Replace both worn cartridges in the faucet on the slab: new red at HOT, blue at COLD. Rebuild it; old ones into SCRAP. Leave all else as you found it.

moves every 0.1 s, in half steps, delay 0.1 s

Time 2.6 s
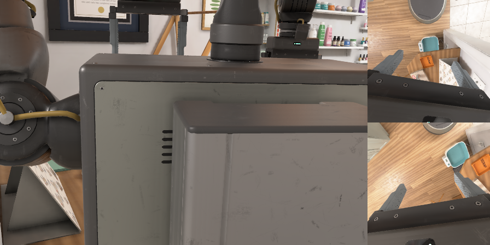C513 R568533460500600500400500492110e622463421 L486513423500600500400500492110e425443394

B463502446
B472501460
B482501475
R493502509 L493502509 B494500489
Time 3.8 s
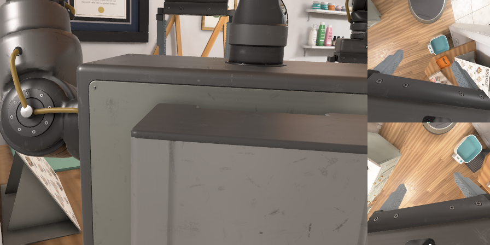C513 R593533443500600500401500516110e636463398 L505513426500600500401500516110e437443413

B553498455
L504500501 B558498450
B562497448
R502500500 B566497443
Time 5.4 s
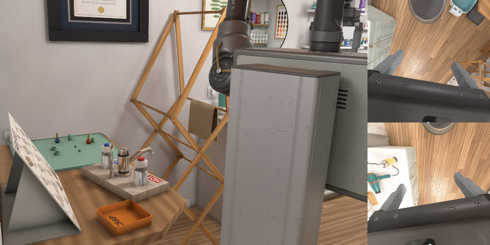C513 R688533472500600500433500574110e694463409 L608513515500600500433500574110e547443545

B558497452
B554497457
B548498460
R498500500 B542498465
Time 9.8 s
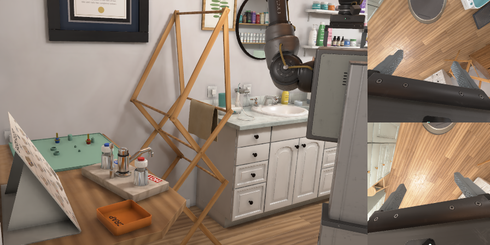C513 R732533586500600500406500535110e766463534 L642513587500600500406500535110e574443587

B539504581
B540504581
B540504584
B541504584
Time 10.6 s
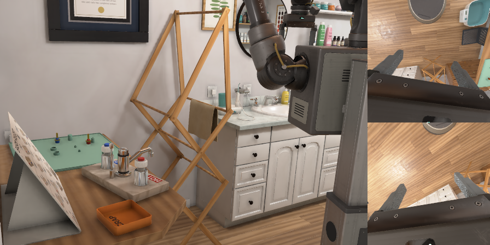C513 R682533659500600500402500482110e734463637 L604513614500600500402500482110e544443577

B542504589
B542504589
B542505590
B543505590
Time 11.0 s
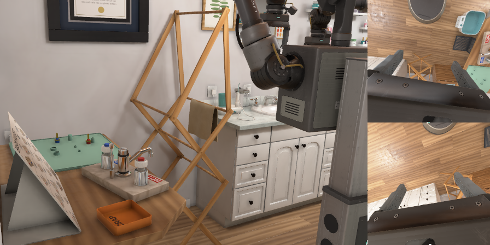C513 R644533683500600500410500456110e700463675 L582513619500600500410500456110e533443567

B542504586
B541504585
B540504586
B541504585
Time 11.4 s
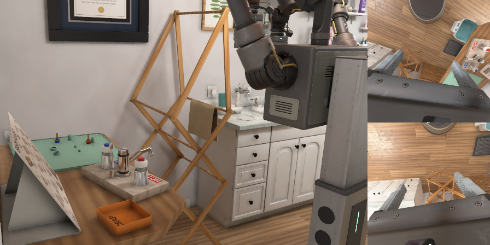C513 R601533696500600500425500434110e658463703 L558513617500600500425500434110e525443555

B541504583
B540504583
B538504580
B538504578
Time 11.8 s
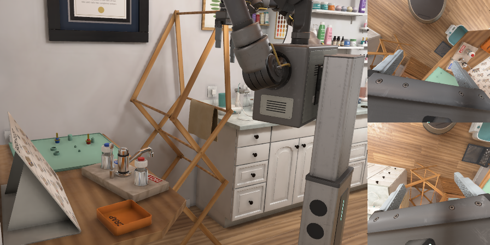C513 R559533697500600500444500417110e612463719 L537513610500600500444500417110e521443541

B537504576
B536504574
B535503571
B534503566
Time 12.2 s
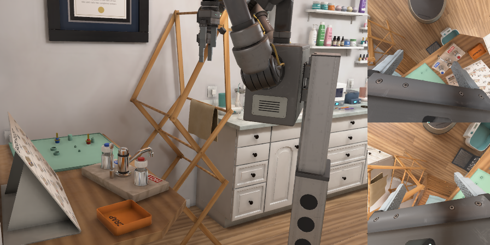C513 R520533688500600500466500406110e567463722 L520513598500600500466500406110e521443528

B534503565
B532503562
B531502560
B529502556
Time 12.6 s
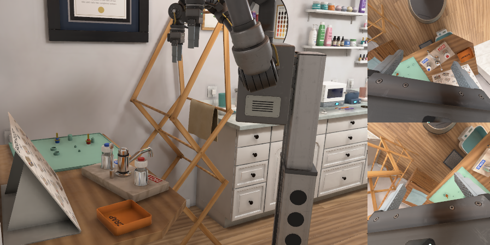C513 R488533673500600500487500401110e528463716 L507513585500600500487500401110e523443517

B528502554
R502500502 B526502551
B525501547
B524501545
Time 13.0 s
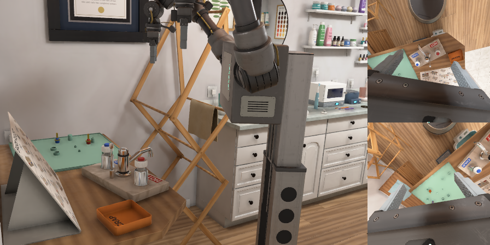C513 R464533655500600500504500400110e497463705 L498513572500600500504500400110e526443508

B522501543
B521501541
B519501537
B517501533
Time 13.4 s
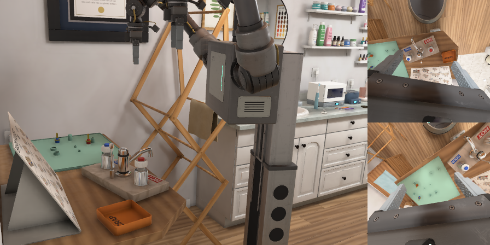C513 R448533639500600500518500402110e474463693 L493513561500600500518500402110e529443501

B515501531
L503498504 B514501528
R502498502 B512501525
B510500521
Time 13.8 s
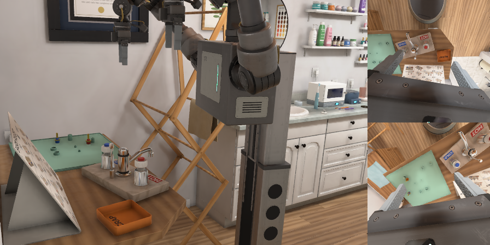C513 R438533626500600500527500404110e460463684 L491513553500600500527500404110e532443497

B509500518
R502500502 B507500515
L500500502 B505500512
B503500509
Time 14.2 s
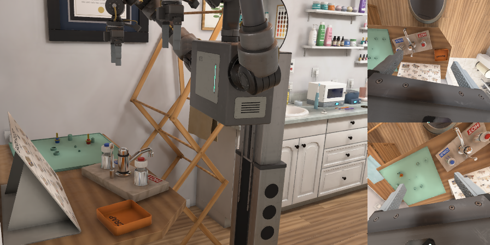C513 R434533620500600500531500405110e455463679 L489513549500600500531500405110e533443496

hold
hold
hold
R500516490500470500496e509488490 L501520484500470500495 B500500500
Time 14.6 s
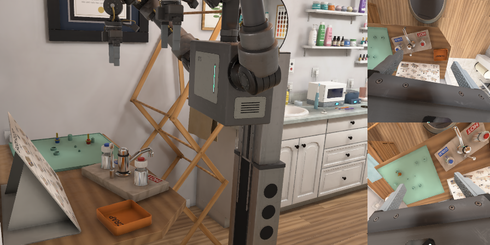C513 R433533618500600500532500405110e453463678 L489513548500600500532500405110e533443495

R499534480500438500493e515478479 L500540464500438500488
R497540472500424500500e506486477 L497556448500424500500
R499540470500424500491e490502477 L498562441500424500494
R500540474500426500500e482510477 L500564441500426500500
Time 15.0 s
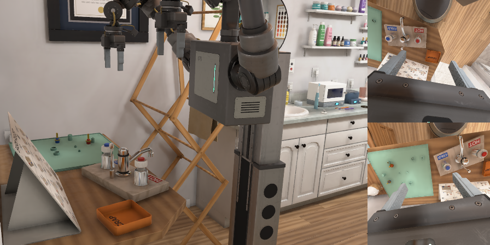C513 R433539615500600500563500423103e454460675 L489520542500600500563500422098e530446489

R498540478500426500497e480510477 L501564443500426500493
R498540478498424500500e480512477 L501566443500424500500
R500540476498424500496 L499566443500424500493
R500540476500426500500 L498564441500426502500
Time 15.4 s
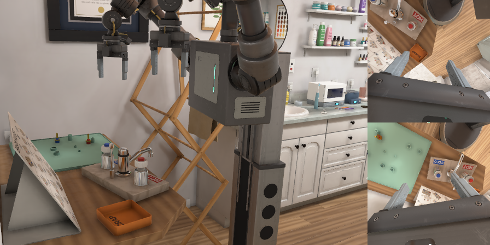C513 R433548609500600500597500474092e449463668 L489536528500600500596500474079e527456474

R498540474500426502496 L500564441498426500493e497534458
R500540474500426500500 L501564443498426500500e497534460
R500540476500426500496 L501564443500424500494e497540458
R498540478498426500500 L501564443500426500500e497544456
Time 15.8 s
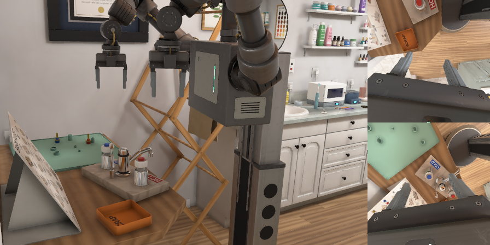C513 R433557604500600500596500528084e445466661 L489550516500600500596500528065e526465465

R498540476498426500497 L501566443500426500493e497544460
R498540476500426500500 L499564443498426500500
R500540476500426500496e488512464 L499564443498426502493
R500540476500424500500 L500564441498424502500
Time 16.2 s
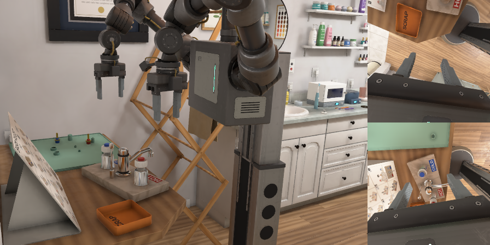C513 R432566599500600500568500574077e441469654 L489563504501600500567500574052e525474457

R500540476500424502496 L500564441500424500494
R500540476498424502500 L500564441500426500500
R498540476498424500497 L500566441500426500493e511552468
R498540476500424500500 L499566443498424500500e511548470
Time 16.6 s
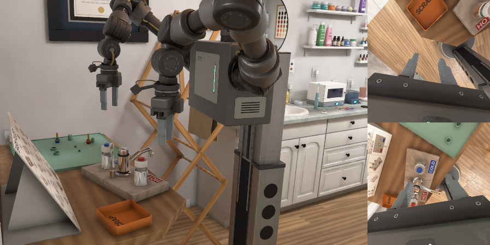C513 R432574594500600500518500598070e438474647 L489577491500600500519500598039e527486448

R498540476500426500496 L499564443498424500494e511550472
R500540476500426500500 L501562445498426502500e519562466
R500540476500424500496e485530468 L500558449500426502496e519566468
R500538476500424500500e476544478 L499548458500426500500
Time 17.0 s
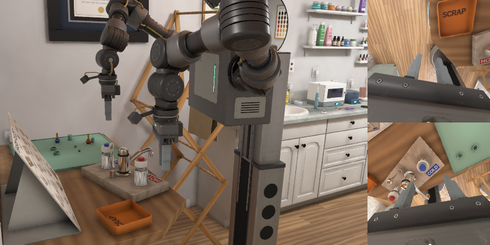C513 R432583588500600500464500593062e436478639 L489591480500600500464500593028e531499442

R498538478498430500500 L500538464498430500500
R498524488498456500500 L499522482498456500500
R499508496
hold
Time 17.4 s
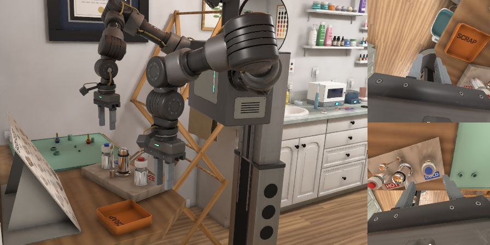C513 R431589584500600500430500572062e433484636 L489598474501600500430500572028e532503440

R502498502500500500500 L500498500500500502500
hold
L500500500500500500500
R498504500
